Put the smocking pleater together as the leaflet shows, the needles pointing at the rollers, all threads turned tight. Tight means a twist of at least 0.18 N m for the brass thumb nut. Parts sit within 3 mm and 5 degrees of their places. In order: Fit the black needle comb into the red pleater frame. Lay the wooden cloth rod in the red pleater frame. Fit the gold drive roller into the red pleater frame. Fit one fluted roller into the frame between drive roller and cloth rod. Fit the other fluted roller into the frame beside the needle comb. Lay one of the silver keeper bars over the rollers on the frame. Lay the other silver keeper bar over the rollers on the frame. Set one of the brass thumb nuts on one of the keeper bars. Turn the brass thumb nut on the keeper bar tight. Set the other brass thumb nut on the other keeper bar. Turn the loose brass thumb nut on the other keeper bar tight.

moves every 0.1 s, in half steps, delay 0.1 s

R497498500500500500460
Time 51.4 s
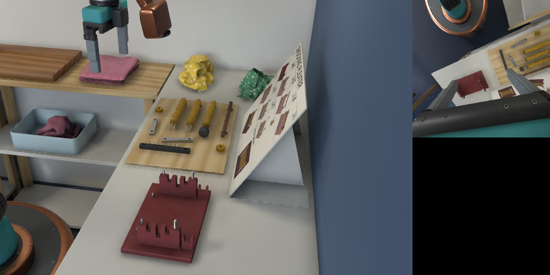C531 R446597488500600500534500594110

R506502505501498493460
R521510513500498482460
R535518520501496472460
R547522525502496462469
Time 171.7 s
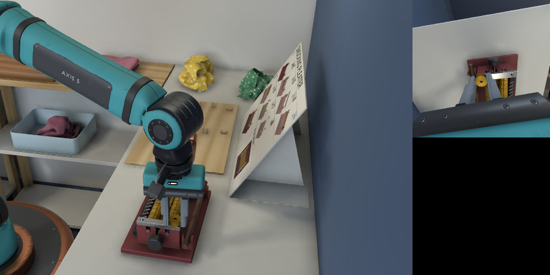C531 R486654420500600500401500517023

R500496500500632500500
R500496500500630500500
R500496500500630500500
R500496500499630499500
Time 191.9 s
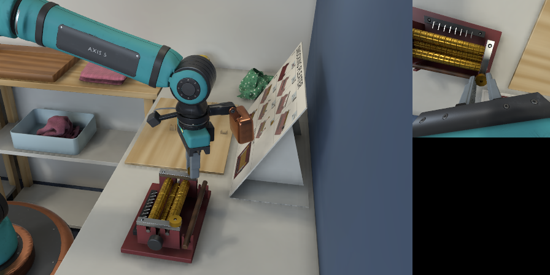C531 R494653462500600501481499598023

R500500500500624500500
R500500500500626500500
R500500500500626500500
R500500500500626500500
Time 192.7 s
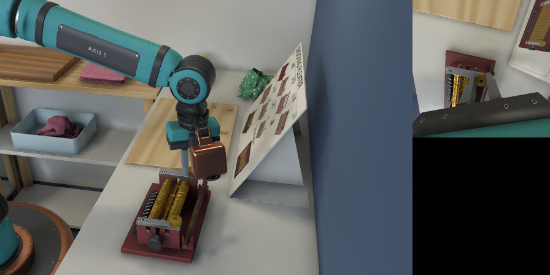C531 R494653462501600500599499517023

R499500499501624501500
R499500499501626501500
R499500499500626500500
R499500499500626500500
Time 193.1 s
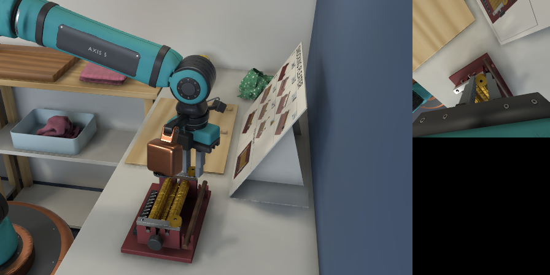C531 R494653462501600500575500434023

R499500499501626501500
R499500499501618501500
R499500499501582501500
hold
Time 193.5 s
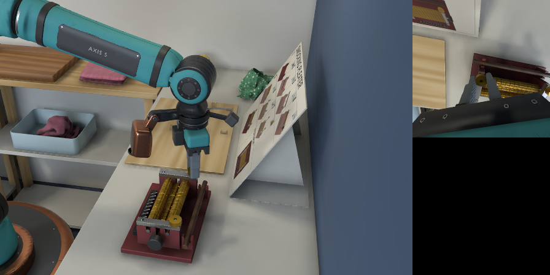C531 R494653462500600500516500401023

hold
hold
hold
R499500499500500500510
hold
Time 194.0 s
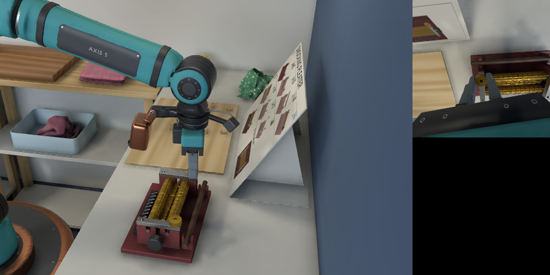C531 R494653462500600500499500400023

hold
hold
R497496500500476500500
R497496500500432500500
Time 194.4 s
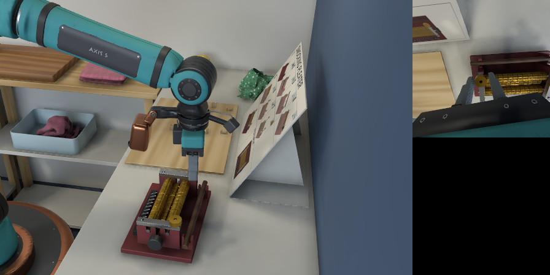C531 R494654462500600500499500400033

R497496500500392500500
R497498500500372500500
R499498501500368500500
R499498501500368500500
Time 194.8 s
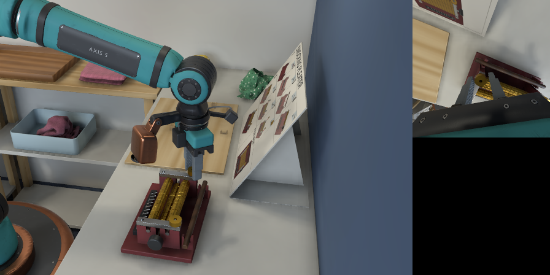C531 R494654462500600500552500415033

R499496501501370499500
R497496500500370497500
R499496499500370497500
R499498499499368499500
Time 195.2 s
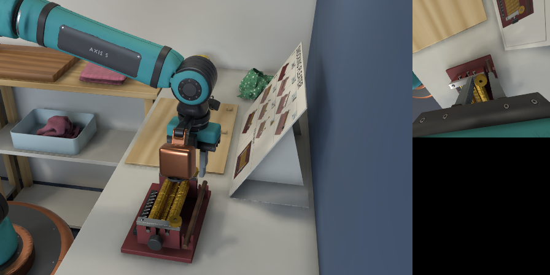C531 R494653462500600501598500481033

R499498499499368499500
R497498500500368500500
R497496500501370499500
R497498500501370499500
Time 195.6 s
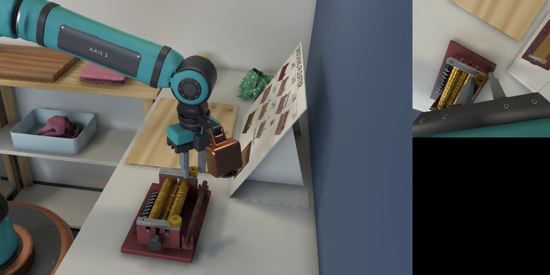C531 R494653462500600500579500561033

R497498500501370499500
R497498500499368499500
R497496500499368499500
R499496499500370500500
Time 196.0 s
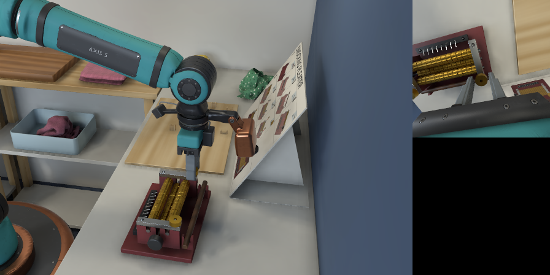C531 R494653462500600500508500600033

R499498499500370500500
R500498500500370500500
R499498501501368499500
R497496500501368501500
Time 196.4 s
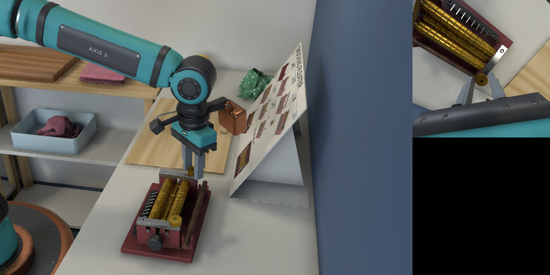C531 R494653462500600500431501573033

R499498499501370501500
R499498499500370500500
R497498500500370500500
R497496500500368500500
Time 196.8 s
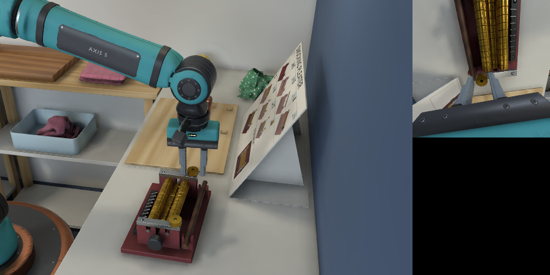C531 R494653462500600500401501488033

R499496501500368500500
R500498500500370500500
R497498500500394500500
R497498500500438500500
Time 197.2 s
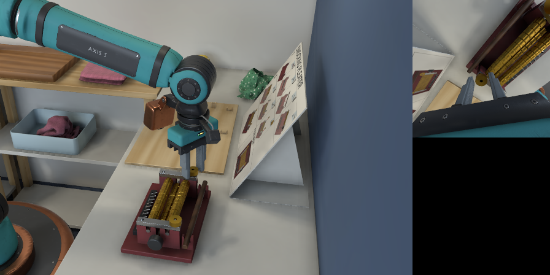C531 R494653462500600501435501424033

hold
hold
hold
R499498499499502499467
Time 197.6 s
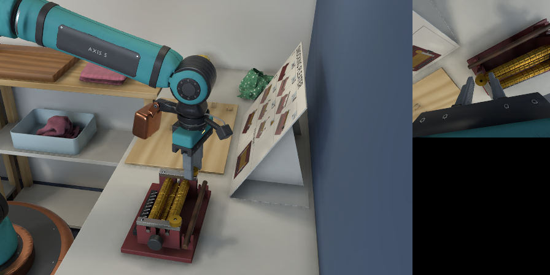C531 R494653462500600501458501409033

hold
R499498499500500500500
hold
R499498499500508500500
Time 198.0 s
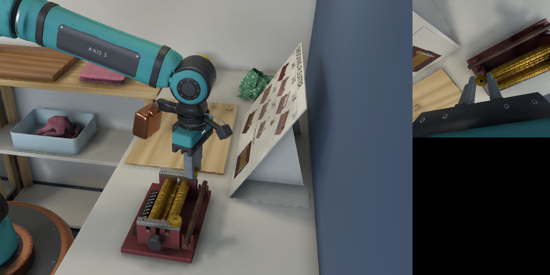C531 R494653462500600501457501410025

R499498499500546500500
R497498500500590500500
R497498500500620500500
R497498500500630500500
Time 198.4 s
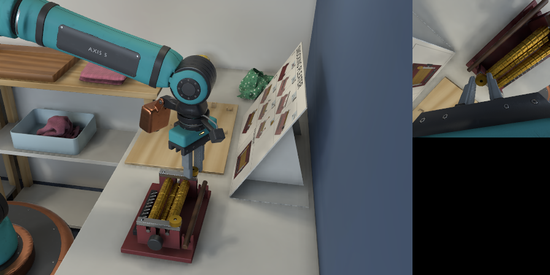C531 R494653462500600500429501430025

R499498499500632500500
R499498499500632500500
R499498499501632501500
R500498500501630501500
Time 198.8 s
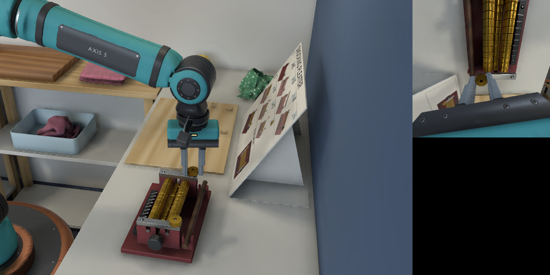C531 R494653462500600500400500506025

R500498500500630500500
R500498500500630500500
R500498500500632500500
R500498500500632500500
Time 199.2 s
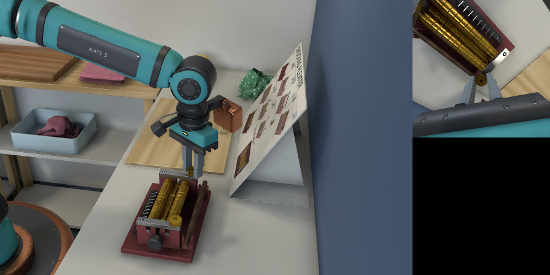C531 R494653462500600501438500578025

R500498500500632500500
R500498500500630500500
R500498500500630500500
R500498500500630500500
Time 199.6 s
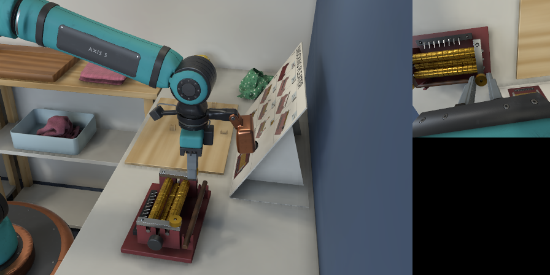C531 R494653462500600501516499599025

R500498500500632500500
R499498499500632500500
R499498499500632500500
R499498499499630501500
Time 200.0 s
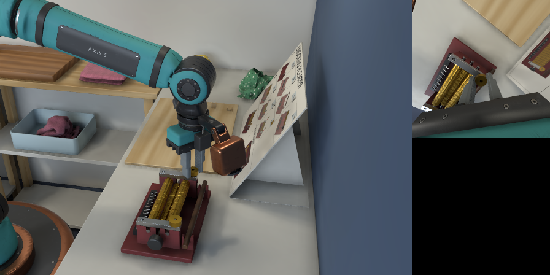C531 R494653462500600501584499554025

R499498499499630501500
R499498499500630500500
R499498499500632500500
R499498499500632500500
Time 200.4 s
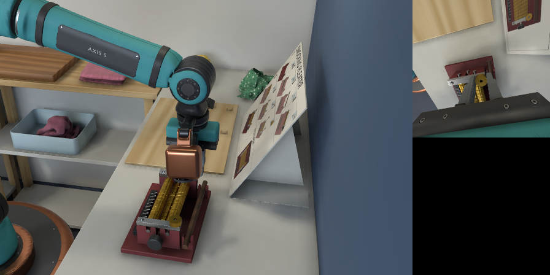C531 R494654462501600500596499474025

R499498499501632501500
R499498499501630501500
R499498499501630501500
R499498499501624501500
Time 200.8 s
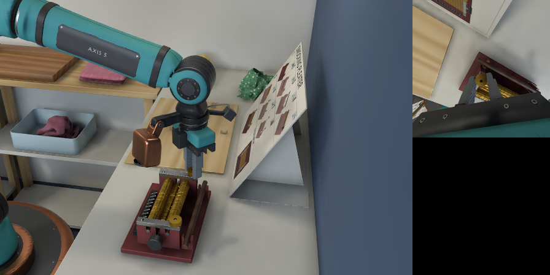C531 R494654462501600500545500411025

R499498499501586501500
hold
hold
hold
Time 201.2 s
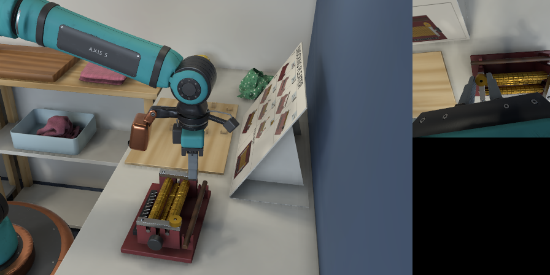C531 R494654462500600500498500400025

hold
R499496499500500500510
R499498499500500500508
hold
R497498500
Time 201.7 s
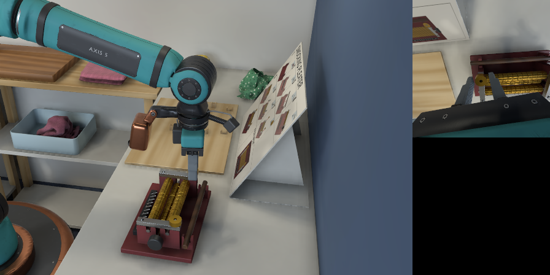C531 R494654462500600500498500400033

R497496500501474499500
R497496500500430500500
R497498500500390500500
R499498501500372500500
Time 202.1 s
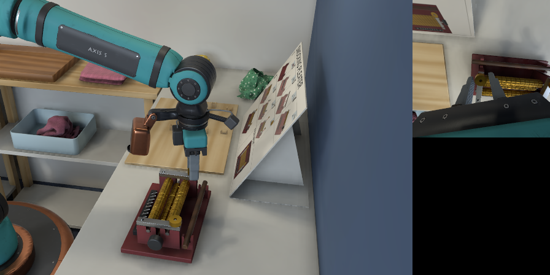C531 R494653462500600500524500403033

R499498501500370500500
R499496501499370499500
R499498499499368499500
R497498500500368500500
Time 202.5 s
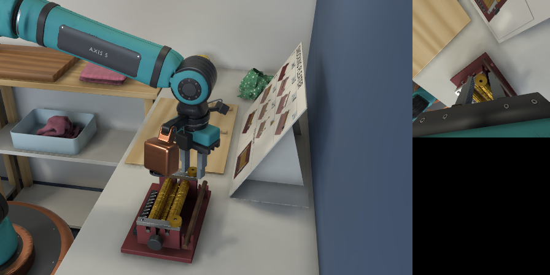C531 R494653462500600500588500452033

R499498499500368500500
R497498500501370499500
R497496500500370497500
R497496500500370497500
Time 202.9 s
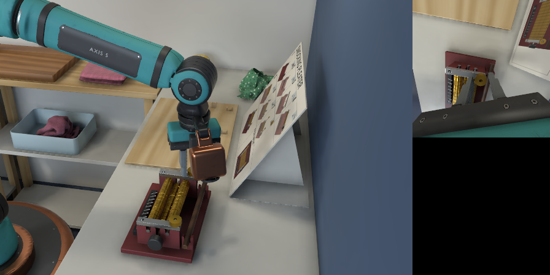C531 R494654462500600500590500543033

R499498501499368499500
R499498499500368500500
R499498499500370500500
R499496499501370499500
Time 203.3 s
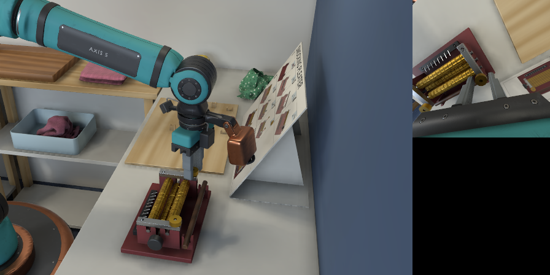C531 R494654462500600500538500592033

R497498500501370499500
R497498500501368499500
R497498500500368500500
R500498500500370500500
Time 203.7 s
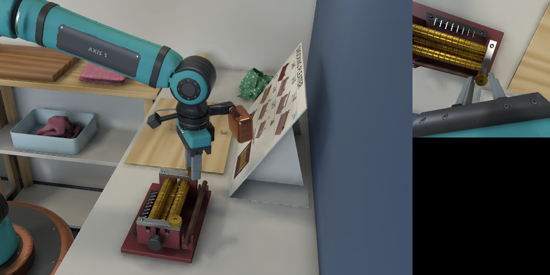C531 R494654462500600500448500585033

R500498500500370500500
R499498499500370500500
R497496500500368500500
R497496500500368500500
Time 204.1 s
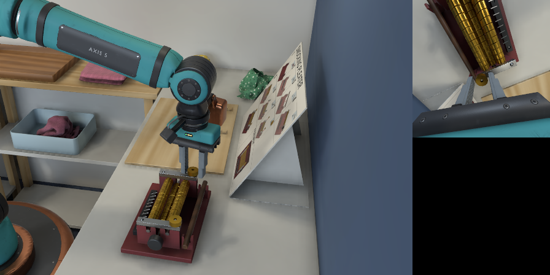C531 R494654462500600500404500529033

R499498501500370500500
R499498499500370500500
R499498499500370500500
R499498499500368500500
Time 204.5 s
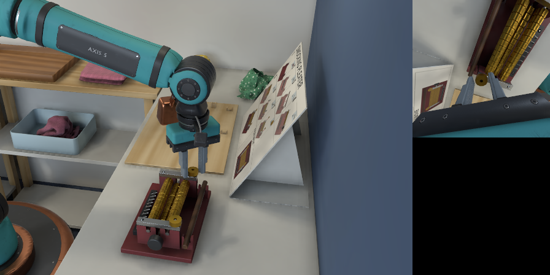C531 R494654462501600500414501448033

R499498501500394500500
R499498501499438501500
hold
hold
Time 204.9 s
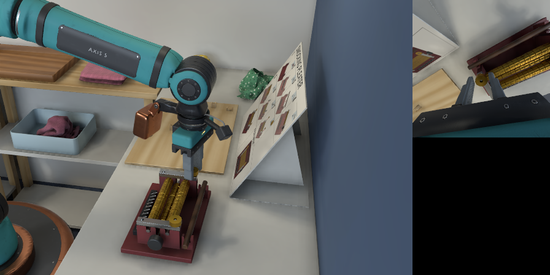C531 R494654462500600500457500410033

hold
R497498500500502500467
hold
hold
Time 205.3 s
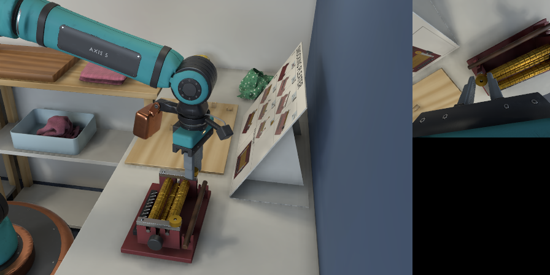C531 R494654462500600500457500410024

hold
R497496500500506500500
R497498500500546500500
R497498500500590500500
R497498500500622500500
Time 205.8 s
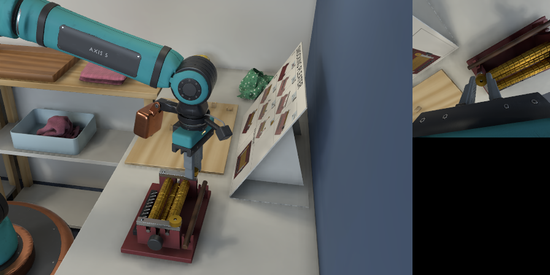C531 R494654462500600500450500414023

R497498500500630500500
R497498500500630500500
R497498500500630500500
R499498501500630500500
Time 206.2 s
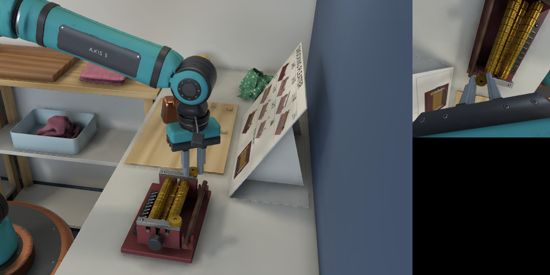C531 R494654462500600500403500475023

R500498500500632500500
R500498500500632500500
R500498500500632500500
R500498500500630500500
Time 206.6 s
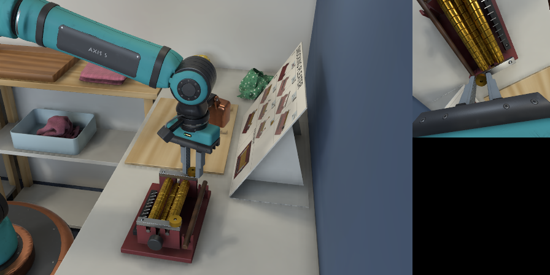C531 R494654462500600500417500555023

R500498500500630500500
R500498500500630500500
R500498500500632500500
R500498500500632500500
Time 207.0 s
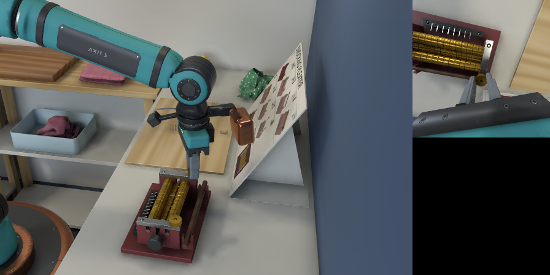C531 R494654462500600500485500599023

R500498500500632500500
R500498500500630500500
R501498499500630500500
R500498497500630500500
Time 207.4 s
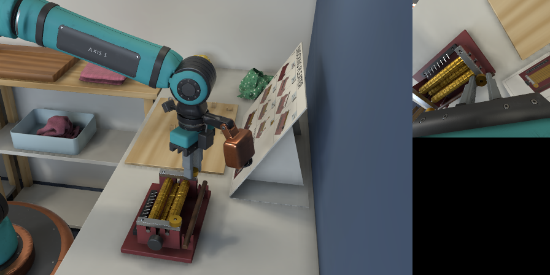C531 R494654462500600500564500577023

R500498497500632500500
R500498497500632500500
R499498499500632500500
R499498499500630500500
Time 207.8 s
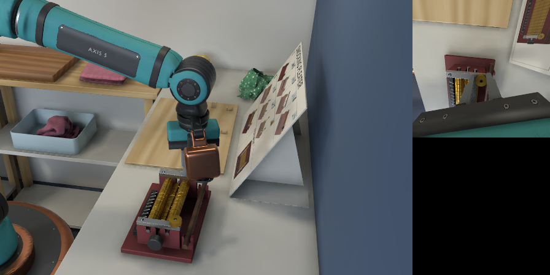C531 R494654462500600500600500504023

R499498499500630500500
R499498499501630501500
R499498499501632501500
R499498499501632501500
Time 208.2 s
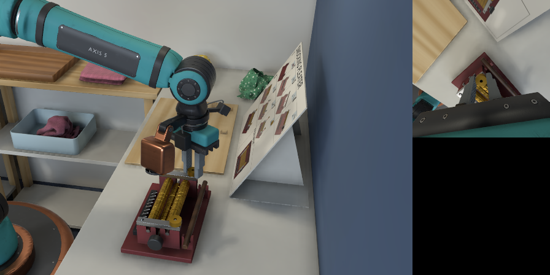C531 R494654462501600500570500429023

R499498499501624501500
R499498499501584501500
R499496499501540501500
hold
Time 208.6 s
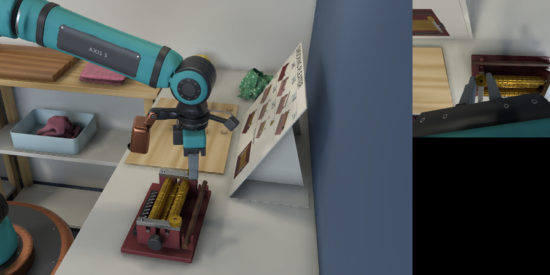C531 R494654462500600500503500400023

hold
hold
R499496499500500500510
hold
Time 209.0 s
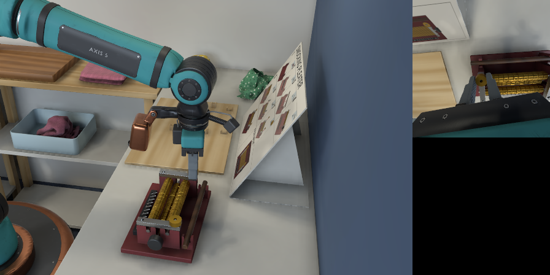C531 R494654462500600500498500400023

hold
R497498500
R497498500501474499500
R497498500501430499500
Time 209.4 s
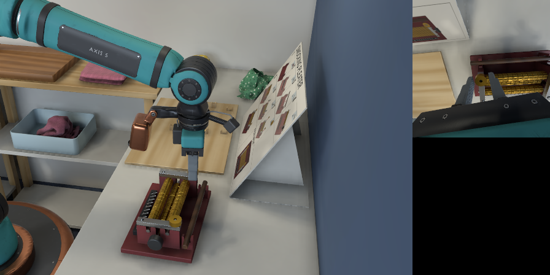C531 R494654462500600500499500400033

R497498500500390500500
R499498501500372500500
R499498501499370499500
R497498500499370499500
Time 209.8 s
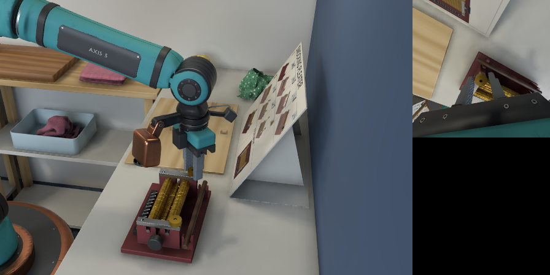C531 R494654462500600501561501421033

R497498500499368499500
R499498499500368500500
R500498500500368500500
R499496499500370500500
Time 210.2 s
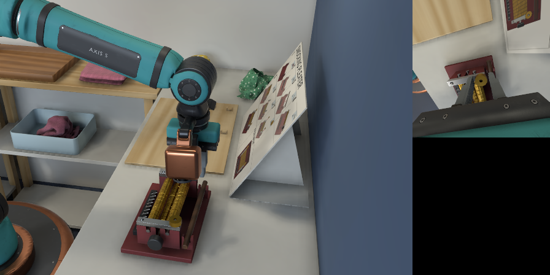C531 R494654462500600500600500492033

R497496500500370497500
R497496500500370497500
R497498500501370499500
R497498500500368500500
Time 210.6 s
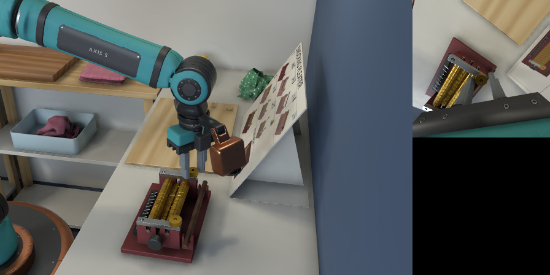C531 R494654462500600500565500576033

R499498499500368500500
R497498500501368499500
R497498500501370499500
R497498500501370499500
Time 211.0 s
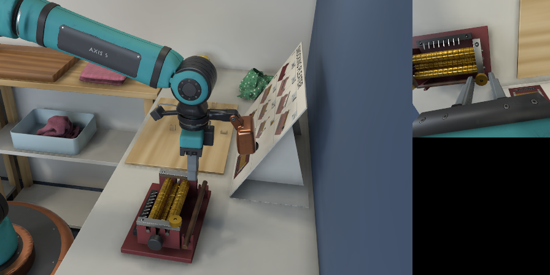C531 R494654462500600500497500600033

R500496500500370500500
R500498500500370500500
R500498500500370500500
R497498500501368499500
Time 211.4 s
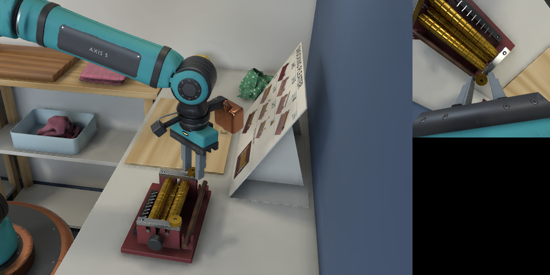C531 R494654462500600500418500557033

R497496500500368500500
R497498500500368500500
R499498499500370500500
R499498499500370500500
